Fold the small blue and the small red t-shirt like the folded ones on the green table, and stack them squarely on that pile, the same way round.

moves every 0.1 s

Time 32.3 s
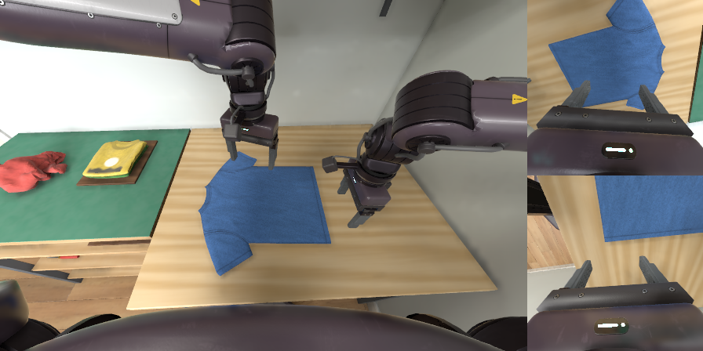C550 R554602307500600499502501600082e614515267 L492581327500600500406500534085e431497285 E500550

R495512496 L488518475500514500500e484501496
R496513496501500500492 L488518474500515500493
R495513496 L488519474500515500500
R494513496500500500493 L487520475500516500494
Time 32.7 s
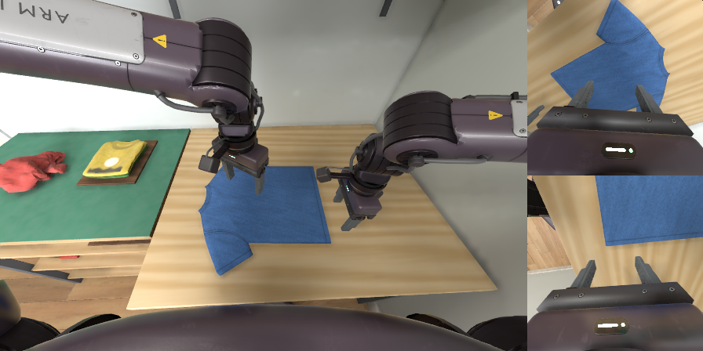C550 R552608305500600500501500600067e613517269 L487590316500600501416500554072e423498283 E500550

R495514496e495500509 L487521475499516500500
R496515497500499500492 L487522475499516500493
R496515497 L488522475500517500500
R496515496500500500493 L488522476500517500493e491504499
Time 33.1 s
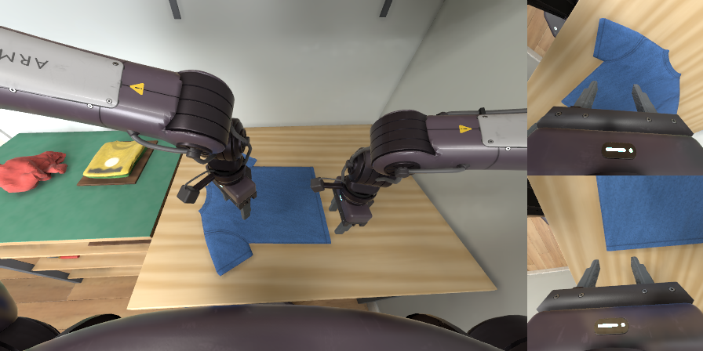C550 R550615304500600499501501600052e612518273 L482600305500600500433500574058e417501283 E500550

R497514497e498510510 L488522477500516500500e493504499
R497514497501500500492e500514510 L489522477500516500495
R498515498e500511508 L489522478500516500500
R499515498500500500493e498508508 L490522478500516500495
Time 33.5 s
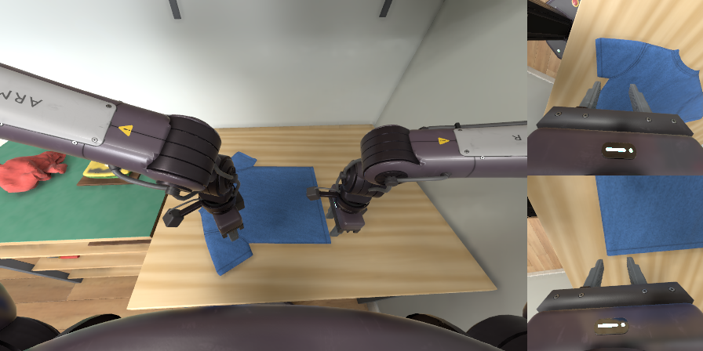C550 R549622304500600500501500600036e612522277 L478610296500600500453500588047e414503283 E500550

R499514498 L489520478500516500500
R499513499 L489519479500515500496
R499512499 L490518480500514500500e496512507
R499512499e499510506 L492518481500514500496e484538519
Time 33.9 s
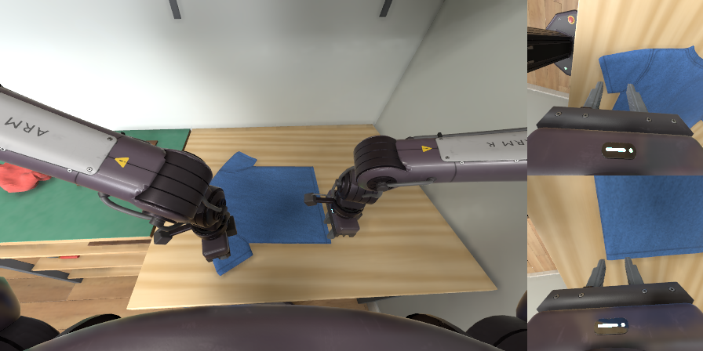C550 R549628304500600500501500600035e611525280 L473619287500600500475500597039e412506285 E500550

R499510499e500511506 L495515485500511500500e474566528
R499507499e501509504 L495512491500508500500e475578524
R499506500e500507504 L495511493500507500497e481577515
R500507499e499506504 L495513492500508500500e490558507
